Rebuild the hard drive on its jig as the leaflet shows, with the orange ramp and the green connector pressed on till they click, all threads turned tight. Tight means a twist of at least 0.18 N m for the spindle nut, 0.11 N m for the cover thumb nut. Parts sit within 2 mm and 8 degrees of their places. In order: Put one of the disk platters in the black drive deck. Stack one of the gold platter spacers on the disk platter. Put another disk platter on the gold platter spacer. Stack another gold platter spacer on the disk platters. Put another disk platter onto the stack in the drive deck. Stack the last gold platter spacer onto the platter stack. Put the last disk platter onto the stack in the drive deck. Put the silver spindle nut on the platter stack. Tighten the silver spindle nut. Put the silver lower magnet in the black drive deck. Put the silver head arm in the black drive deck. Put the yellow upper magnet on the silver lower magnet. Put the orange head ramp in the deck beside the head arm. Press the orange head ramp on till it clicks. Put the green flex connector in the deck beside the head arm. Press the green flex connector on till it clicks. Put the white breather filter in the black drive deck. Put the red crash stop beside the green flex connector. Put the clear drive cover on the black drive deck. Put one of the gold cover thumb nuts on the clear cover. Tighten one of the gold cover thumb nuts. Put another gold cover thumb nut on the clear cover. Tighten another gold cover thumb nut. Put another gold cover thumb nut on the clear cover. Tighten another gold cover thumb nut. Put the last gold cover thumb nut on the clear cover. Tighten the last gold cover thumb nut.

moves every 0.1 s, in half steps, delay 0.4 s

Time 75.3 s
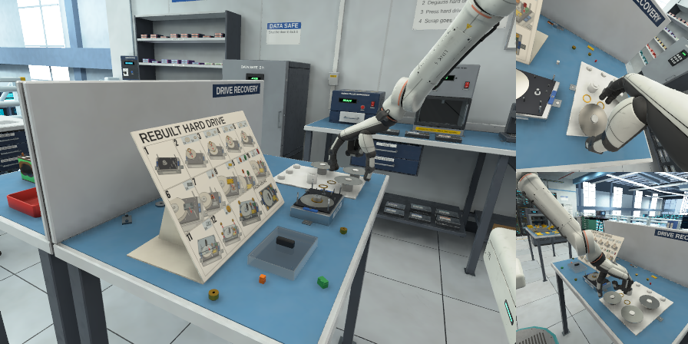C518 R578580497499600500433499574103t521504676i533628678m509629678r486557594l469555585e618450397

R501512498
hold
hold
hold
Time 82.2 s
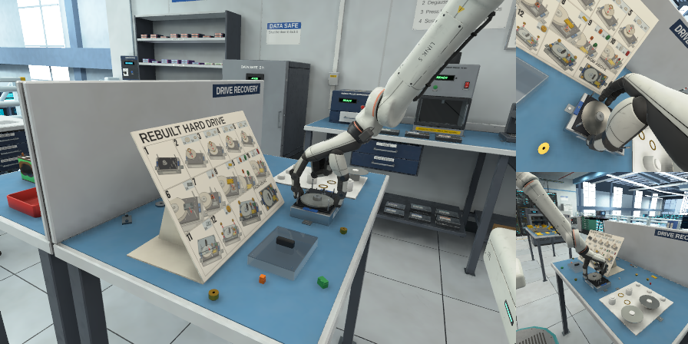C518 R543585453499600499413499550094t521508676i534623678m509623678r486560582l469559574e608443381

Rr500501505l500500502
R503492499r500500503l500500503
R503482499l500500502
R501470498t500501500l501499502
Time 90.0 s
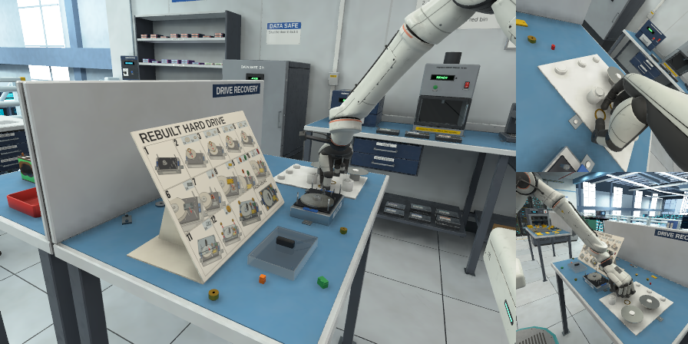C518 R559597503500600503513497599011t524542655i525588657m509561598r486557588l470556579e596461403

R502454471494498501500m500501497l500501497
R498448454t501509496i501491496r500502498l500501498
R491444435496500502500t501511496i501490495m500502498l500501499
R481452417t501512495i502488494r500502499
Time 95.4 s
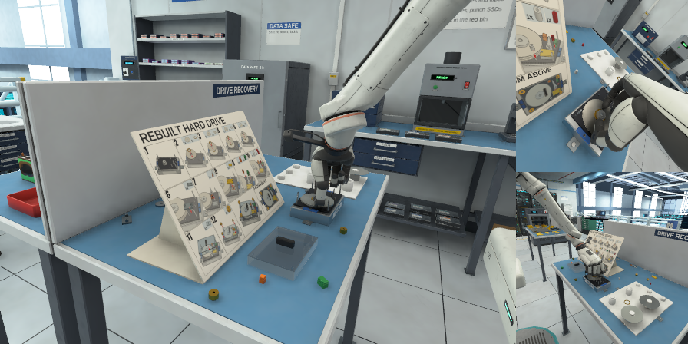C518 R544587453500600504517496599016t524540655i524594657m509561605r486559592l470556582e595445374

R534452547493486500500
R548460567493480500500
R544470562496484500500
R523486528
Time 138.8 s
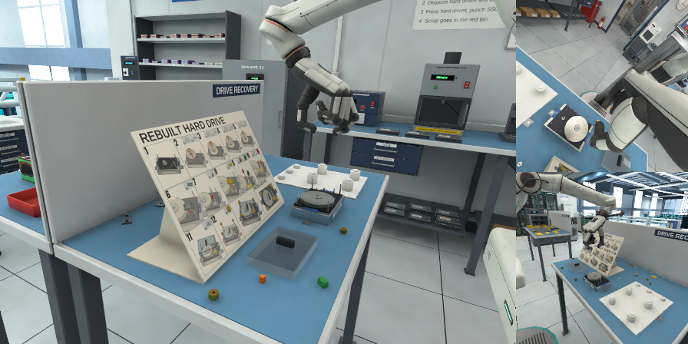C518 R543542453501600500594499466023t523535654i524596656m509561605r486557594l470556585e583458389

B498541466
Rm500500501 B498547462
R501498498 B497554457
B497559452
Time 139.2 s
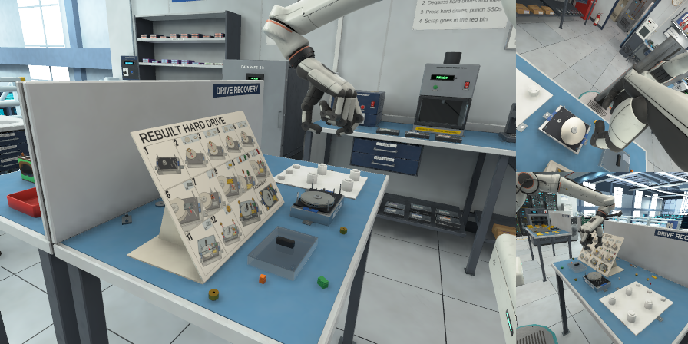C518 R546542450501600499592499461020t524537654i524595656m509562604r486557593l470556584e582458384

B497563448
B498565447
B498568445
B498570444
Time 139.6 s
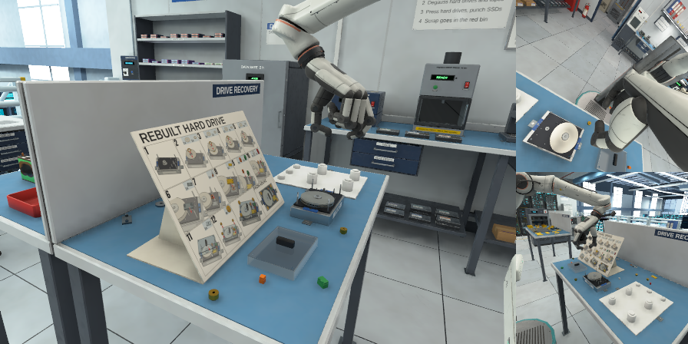C518 R550542441500600499587499450020t524537654i524596656m509562605r486557594l470555585e579458372

B498571442
B498570443
B498570443
B497567445
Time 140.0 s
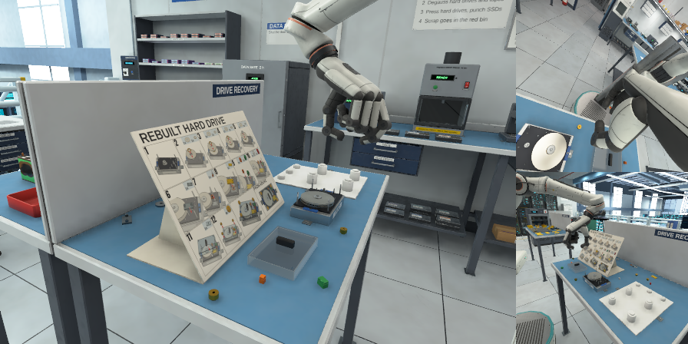C518 R554542429500600499577499436020t524537654i524596656m509562605r486557594l470555585e572458357

B497564447
B498561450
B498557454
B498551459
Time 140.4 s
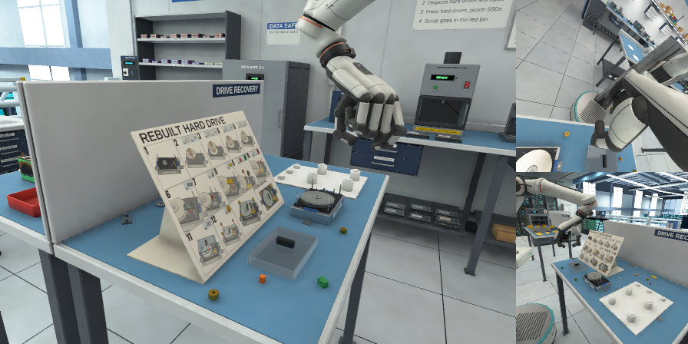C518 R556542415500600499565499424020t524537654i524596656m509562605r486557594l470555585e561458341

B497546462
B498539468
B498532474
B498525479
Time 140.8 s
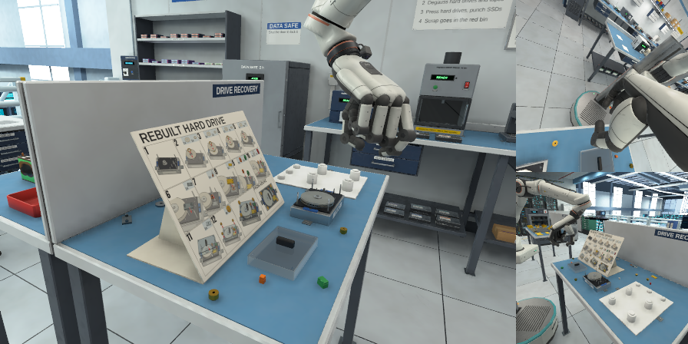C518 R556542403500600499553499415020t524537654i524596656m509562605r486557594l470555585e550458329

B499518485
B500510492
B501504497
B501504497
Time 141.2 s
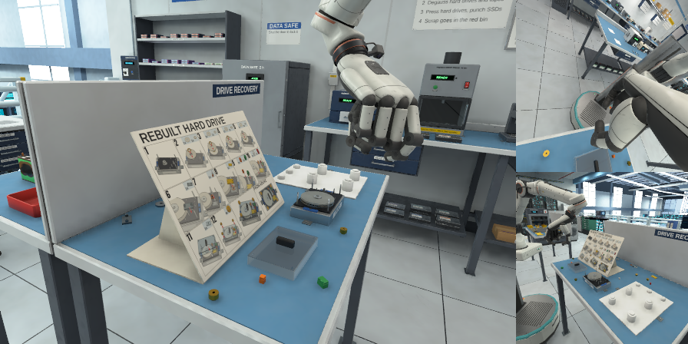C518 R556542395500600500544500410020t524537654i524596656m509562605r486557594l470555585e540458321

B502510494
B504517490
B507523486
B509528482
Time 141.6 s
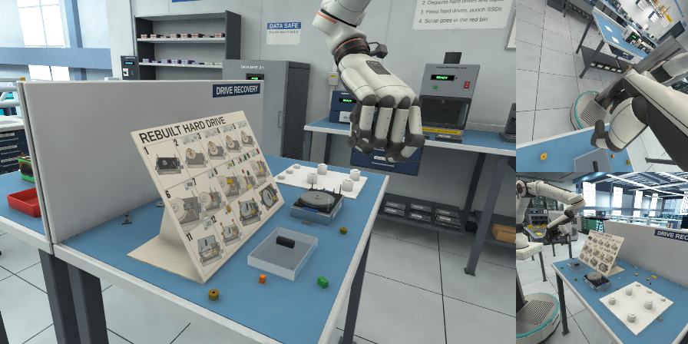C518 R556542394500600500543500410020t524537654i524596656m509562605r486557594l470555585e538458321

B511534478
B512539475
B514544472
B515548470
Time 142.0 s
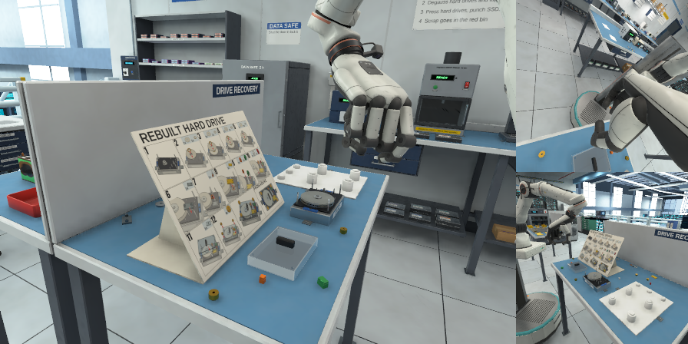C518 R552542394500600499540499408020t524537654i524596656m509562605r486557594l470555585e534458321

B516552466
B518557463
B520560461
B520562460
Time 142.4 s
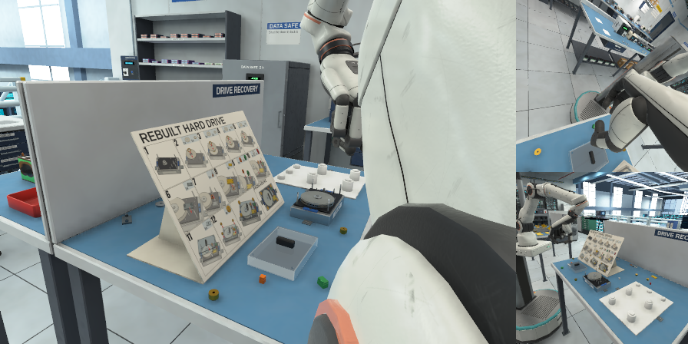C518 R545542393500600499532499405020t524537654i524596656m509562605r486557594l470555585e522458322

B521564458
B522567457
B522568457
B522568456
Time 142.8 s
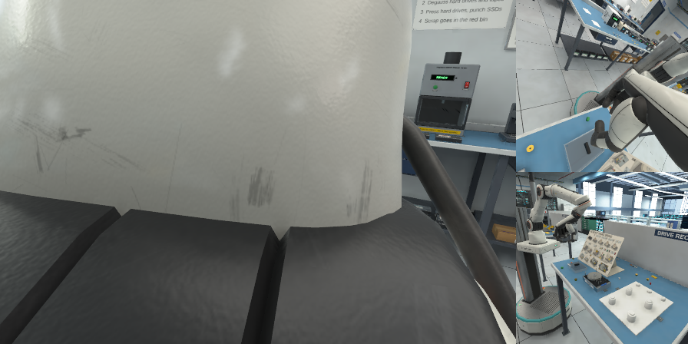C518 R536542393500600499522499402020t524537654i524596656m509562606r486557594l470555585e505458324

B523568456
B523570456
B523569456
B522568456
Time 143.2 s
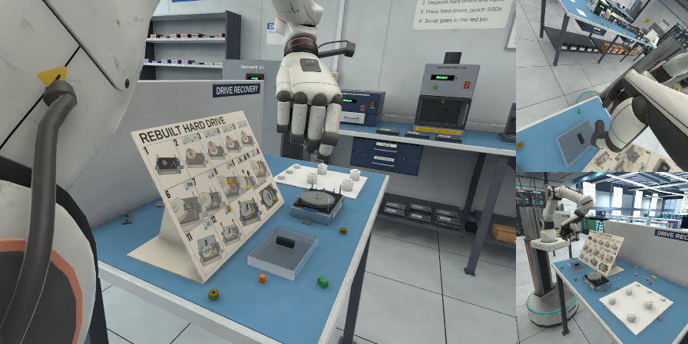C518 R524542394500600499508499400020t524537654i524596656m509562606r486557594l470555585e485458330

B521566458
B521564459
B520561460
B519558462
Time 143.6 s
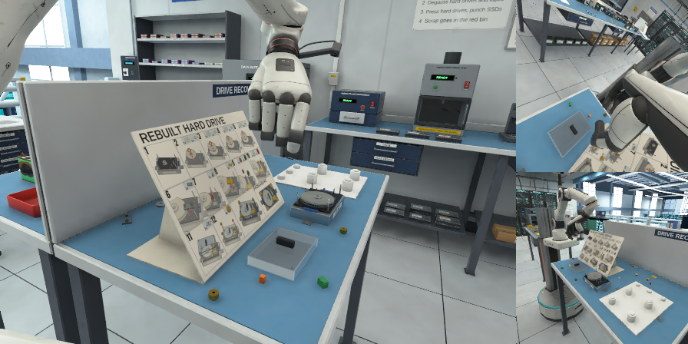C518 R513542397500600499495499400020t524537654i524596656m509562606r486557594l470555585e465458339

B518554465
B517552466
B515547470
B513542473
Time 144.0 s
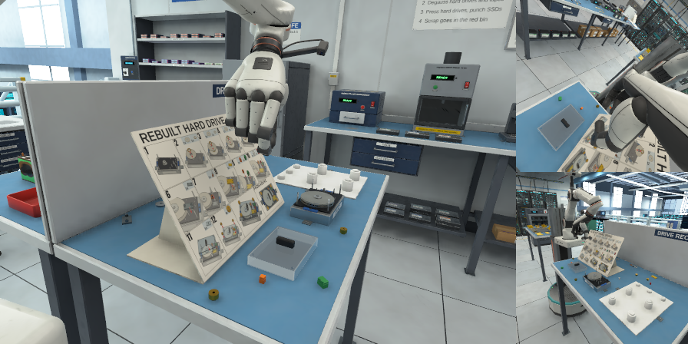C518 R502542401500600499482499402020t524537654i524596656m509562606r486557594l470555585e448458349

B511537476
B510532479
B508527483
B506522486
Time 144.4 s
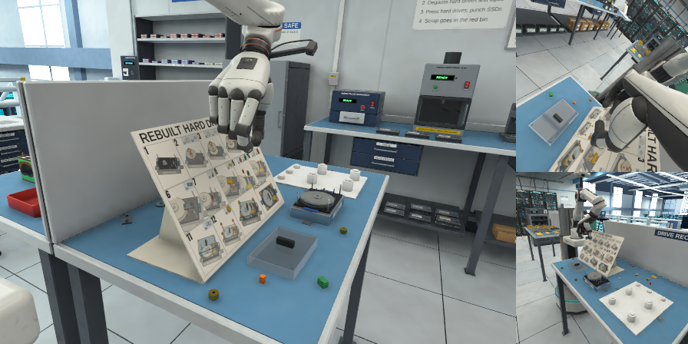C518 R495542405500600499473499404020t524537654i524596656m509562606r486557594l470555585e435458359

B504516490
B503510494
hold
hold
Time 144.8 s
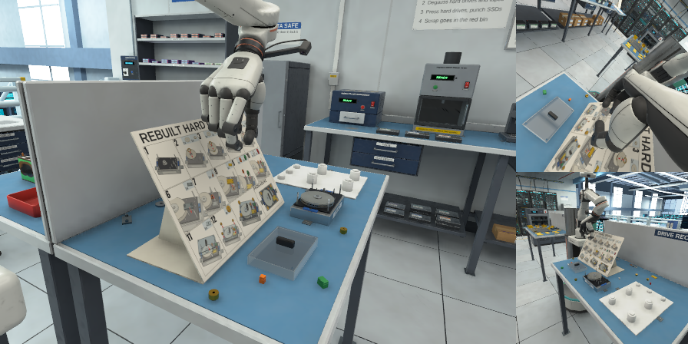C518 R491542408500600499467499406020t524537654i524596656m509562606r486557594l470555585e428458366

hold
hold
hold
R482484510502500501500
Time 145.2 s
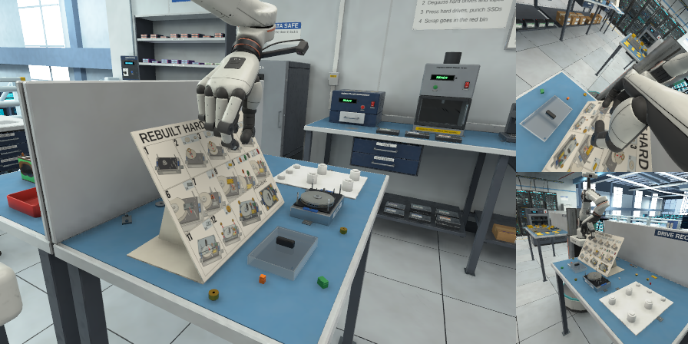C518 R489542409500600499466499406020t524537654i524596656m509562606r486557594l470555585e425458369

R464468520504500505500
R448454531506502506500
R436450538507502507500
R425452545506500509500
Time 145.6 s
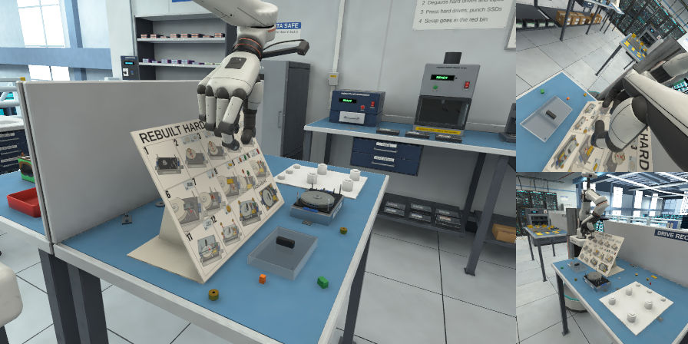C518 R489542409499600500466499406020t524537654i524596656m509562606r486557594l470555585e425458369

R422456546505498510500
R414468550507496511500
R412484551506496513500
R419512551502494515500
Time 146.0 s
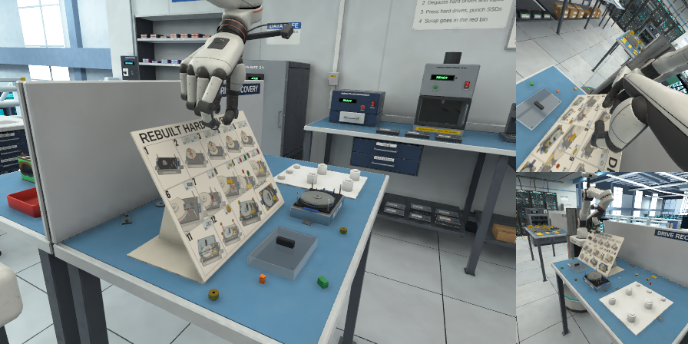C518 R477532416495600504465502406020t524537654i524596656m509562606r486557594l470555585e421455368

R428538552500490519500
R437562553501486522500
R449574548501482522500
R454580544499478521500
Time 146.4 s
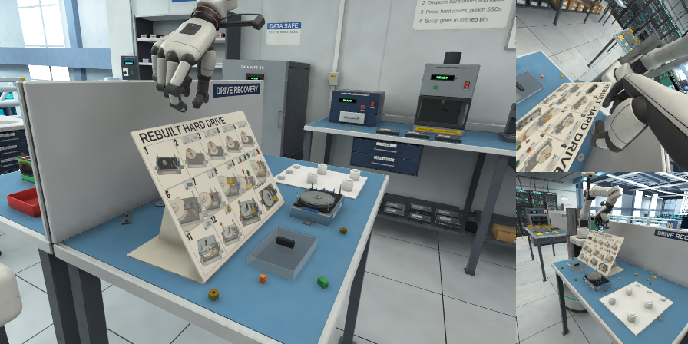C518 R456527429486599507468502405020t524537654i524596656m509562606r486557594l470555585e414454371

R454582544499474521500
R456584544500472519500
R463584536500474519500
R476590527500480519500
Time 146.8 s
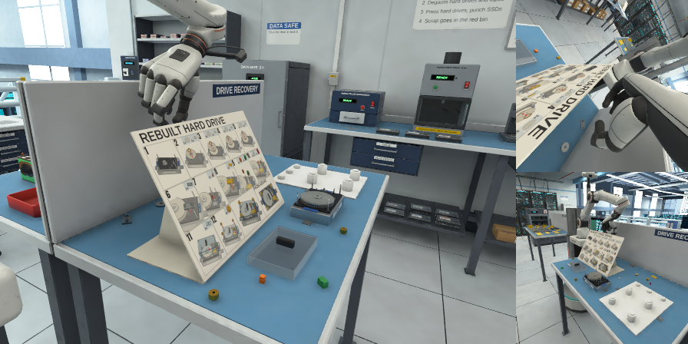C518 R444540439472596504479497402020t524537654i524596656m509562606r486557594l470555585e414460379

R489594521498490518500
R501598522500502514500
R508600521504510509500
R511592521506516506500
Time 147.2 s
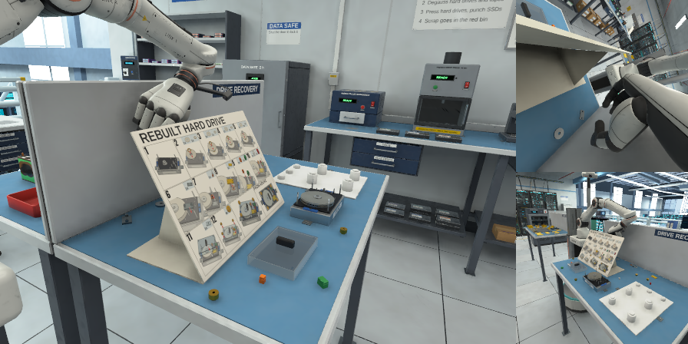C518 R434559447458591494499493400020t524537654i524596656m509562606r486557594l470555585e414473391

R510580522510518504500
R509560520511514502500
R506546513509512501500
R506524506
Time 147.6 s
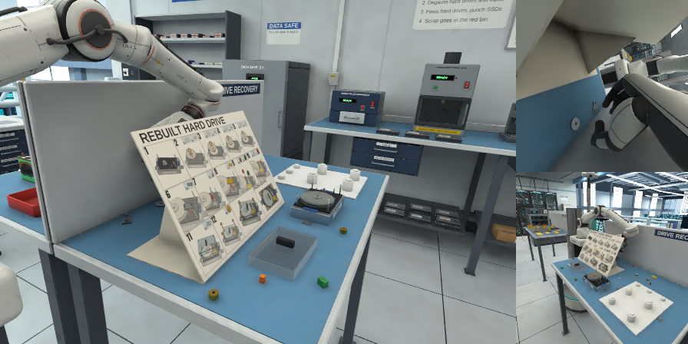C518 R433580451449586494498492400020t524537654i524596656m509562606r486557594l470555585e418489399

R504506500
hold
hold
hold
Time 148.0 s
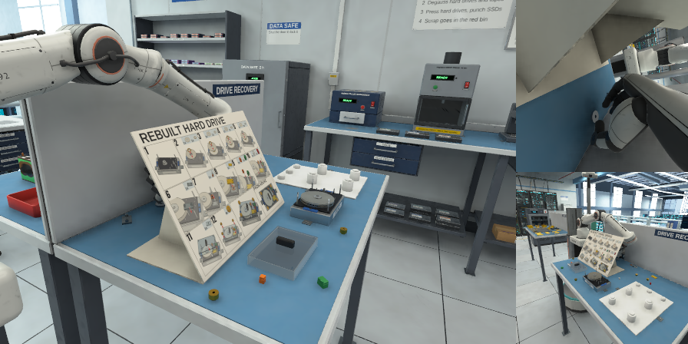C518 R433593456447585503488496401020t524537654i524596656m509562606r486557594l470555585e422499401

hold
hold
R502498497
hold
R502498497
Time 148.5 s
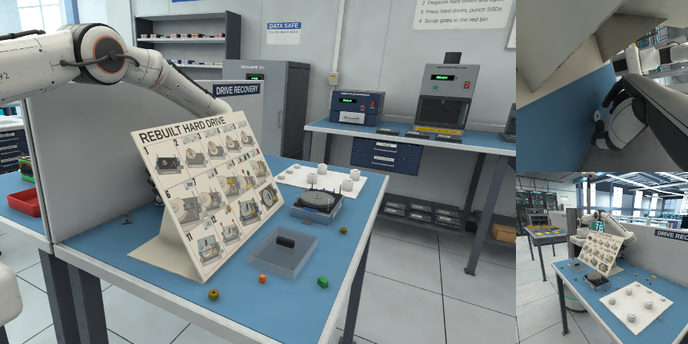C518 R434593456447585504488497401020t524537654i524596656m509562606r486557594l470555585e423499401

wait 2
R488512497
R478522498502500501500
R482522498
R494512499
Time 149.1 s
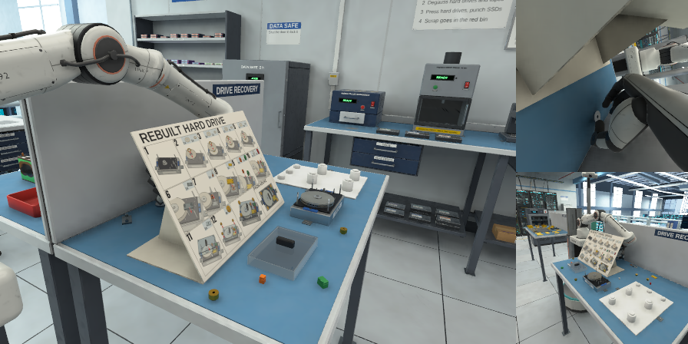C518 R434593456447585504488497401020t524537654i524596656m509562606r486557594l470555585e423499401

R499504497
R499500497
Ri500499500
hold
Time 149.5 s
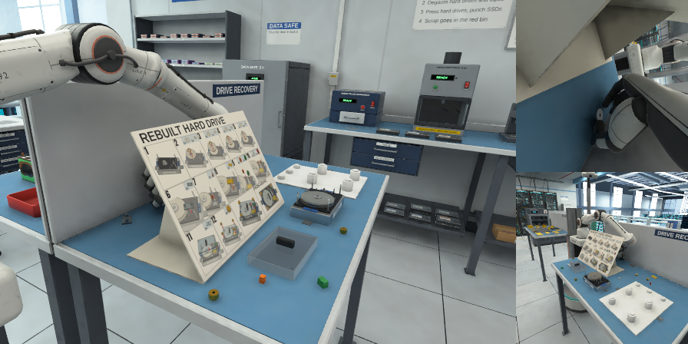C518 R431597456447585505488498401020t524537654i524596656m509562606r486557594l470555585e422499401

hold
Rt501505500i500495500
hold
Ri501495500
Ri501495500
hold
Rt500501500i500495500
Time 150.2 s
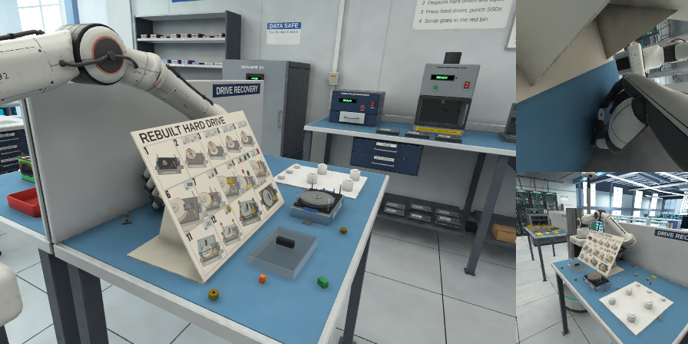C518 R431597456447585505488498401017t524540654i524594656m509562605r486557594l470555585e422499401

Rt500502500i500495500
Rt500499500i499500500
Rt501502499i501498499m500500499r500500499l500500499
Ri501497499m500500496r500501496l500500497
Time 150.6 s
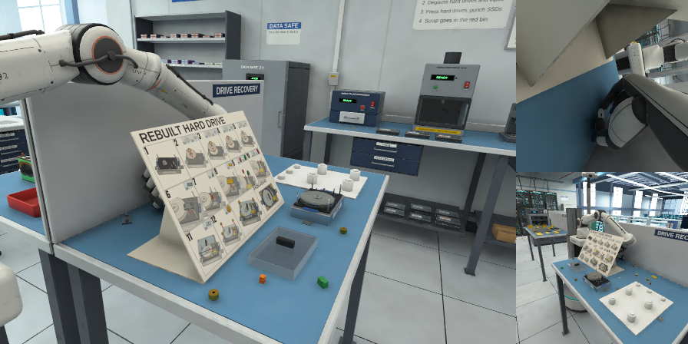C518 R431597456447585505488498401011t524543654i525589656m509562605r486557594l470555585e422499401

R504500498499500497500t501503499i501496499r500500496l500500496
R513498498499500490500m500500496r500500496
R523498500498500485500t501504499m500500496r500501497l500501497
R532500498498500480500
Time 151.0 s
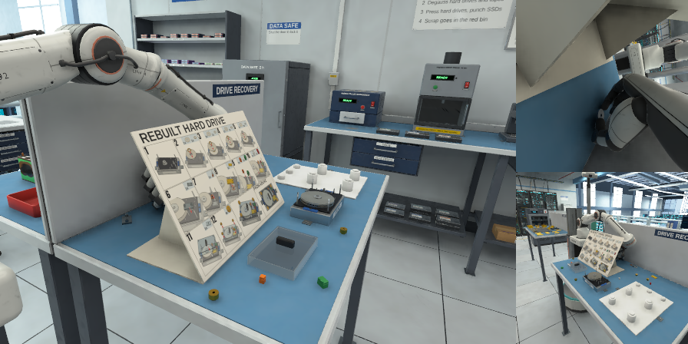C518 R431597456447585505488498401011t524543654i525588656m509562605r486557594l470555585e422499401

R536500499498500477500t500505499i500496499m500501497r500501498l500501498
R538500500497500475500m500501497r499501497l501501498
R535500501496500476500t501506499i501494498l501501498
R531502500496500476500t502507498i501493497m500500497r500501497l500501498
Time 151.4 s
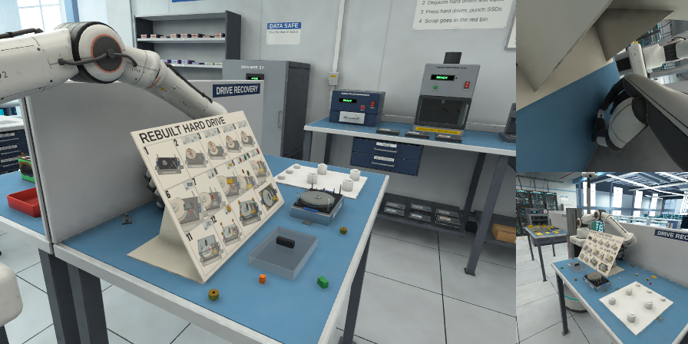C518 R434597456453588504487498401010t524543654i525587656m509562600r486557589l470556580e421499402

R523502498496500483500i501492497r500501497l500500498
Rt502508498m500500497l500500498
Rr500501498l501501498
hold
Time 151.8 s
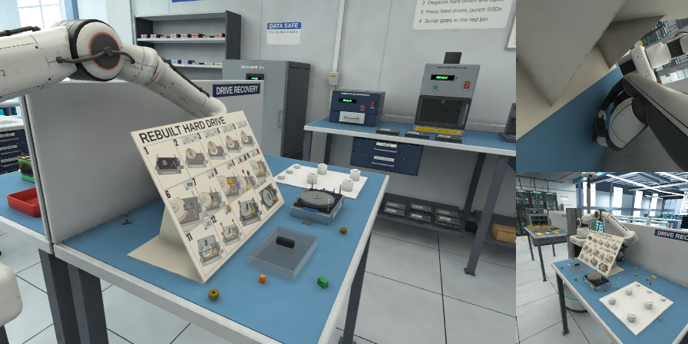C518 R443597456468595502487498401011t523543654i525588657m509563596r486559586l470557578e420498402

Rt502508497m500501498r500501498l501501498
Rt501504499i501495498m500500499r500500499l500500499
Rt500499500i500499500m500500501r500500501l500499501
Ri500501500
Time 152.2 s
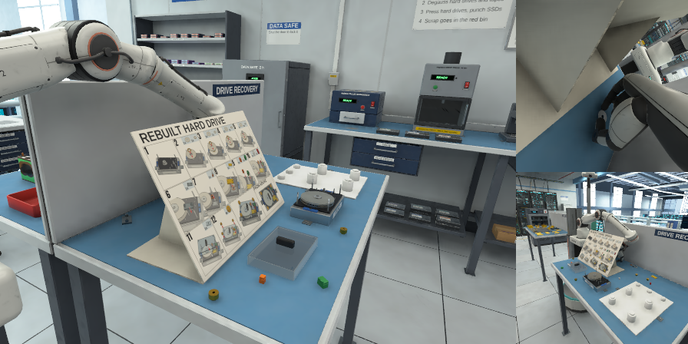C518 R446597457476597501487497401011t523543654i525588657m509563591r486560581l470559574e420498402

Rt500498500i500502500r500500501
Rt500498500i500503500
Rt500497500i499504500
Rt500494500i499510500m500499505r500499503l500499502
Rt500495500i498510500m500499508
Ri499508500m500500508l500499502
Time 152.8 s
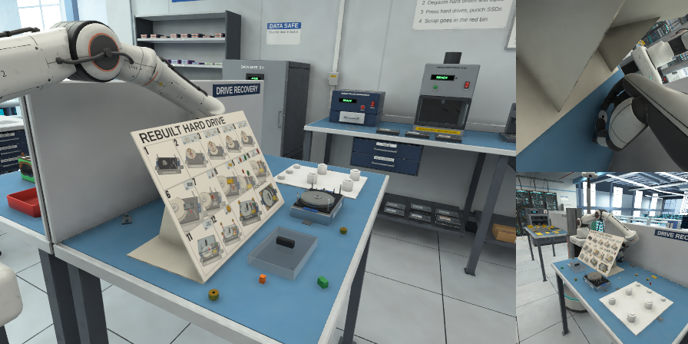C518 R446598456476597501487497401012t523542654i525588657m509563593r486560583l469558575e420498402

Rt501499500m500500507r499499503l501500502
Rl501500502
R499494497m500500503r500500503l501500502
R499492497i500499500r500500503l500500502
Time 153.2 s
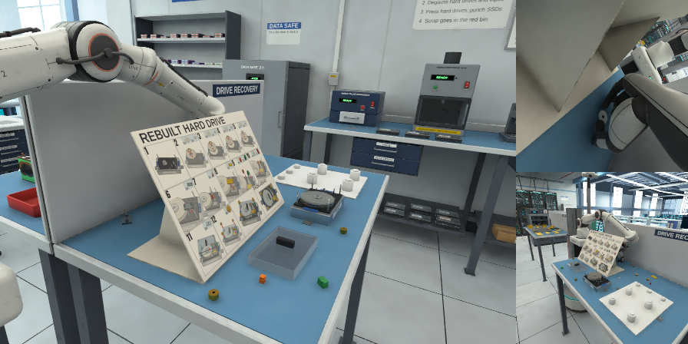C518 R446598456475597500487497401021t523537654i524597656m509562598r486559585l469557577e420498402

Ri500497500r500500503l500500502
Rr500500503l500500502
Ri500498500r500500503l501500502
Ri500499500l501500502
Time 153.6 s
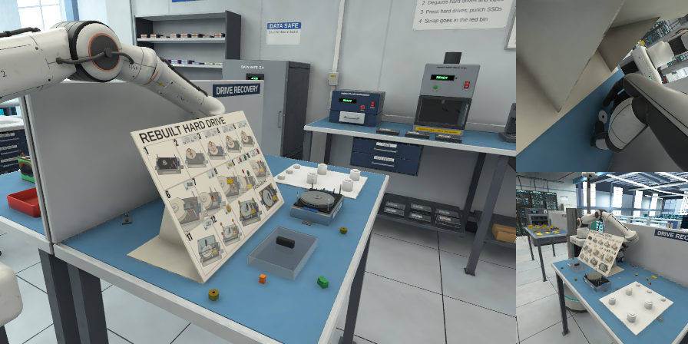C518 R446598456475597500487497401024t524536654i523601656m509562605r486558588l469557579e420498402

Ri500499500r500499502
Rl500499502
hold
Rl501499501
R498500499t500501500i500499500l501500500
